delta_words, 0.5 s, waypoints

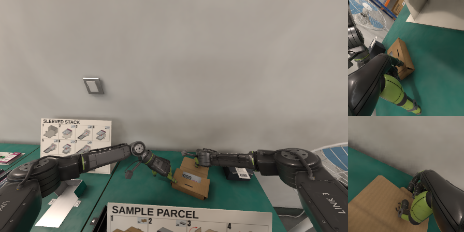R 143 622 491, -7 99 11, 25 -9 97, 11, tips 18 30 105, 17 70 107, 6 44 71, -10 41 63, -21 39 57. L -48 580 359, 14 98 14, -93 9 34, 72, tips 15 12 123, 15 -108 123, 6 -43 74, -10 -40 66, -21 -39 60. Base. Camera 620, 0 51 86, 100 0 0

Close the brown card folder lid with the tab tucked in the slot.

R left 5 near 11 tipright 2 open 3t500495501i500498501m500500503r500500502l500500502 L left 1 down 7 near 2 tipleft 2 close 2t500500500i502500499m500499500r500500500l500500500 B500500500
